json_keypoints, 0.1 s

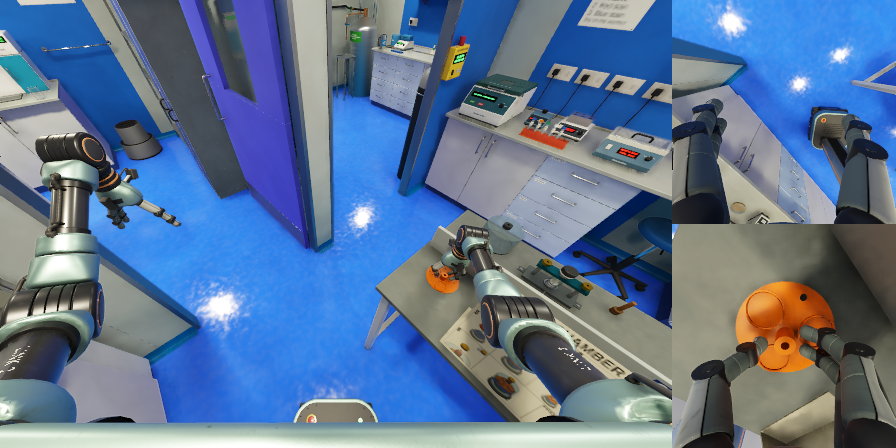R 564 -421 29, 0 0 -100, -7 -100 0, 34, tips 0 -27 145, 12 25 146, -12 25 146. L 564 534 336, 9 3 -100, 0 -100 -3, 126, tips 0 75 145, 12 -74 147, -12 -74 147. Base. Head 0 48. Camera 134 1 808, 67 0 -75, 0 -100 0
{"right": {"points": [564.6, -420.8, 149.3, 566.4, -393.4, 29.3, 562.6, -447.6, 29.2], "thumb": [0.0, -26.6, 145.2], "index": [11.5, 24.9, 146.4], "middle": [-11.5, 24.9, 146.4]}, "left": {"points": [552.9, 530.3, 455.3, 564.0, 460.6, 333.8, 563.7, 606.7, 337.8], "thumb": [0.0, 75.1, 145.4], "index": [11.5, -74.1, 146.5], "middle": [-11.5, -74.0, 146.5]}, "base": [0.0, 0.0, 0.000], "head": [-0.001, 0.839]}

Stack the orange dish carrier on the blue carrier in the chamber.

{"right": {"points": [564.5, -420.8, 149.2, 566.3, -395.5, 29.2, 562.9, -445.8, 29.2], "thumb": [0.0, -23.6, 145.2], "index": [11.5, 20.9, 146.4], "middle": [-11.5, 20.9, 146.4]}, "left": {"points": [552.7, 530.3, 455.3, 563.7, 460.7, 333.7, 563.4, 606.7, 337.9], "middle": [-11.5, -74.1, 146.5]}, "head": [0.002, 0.839]}
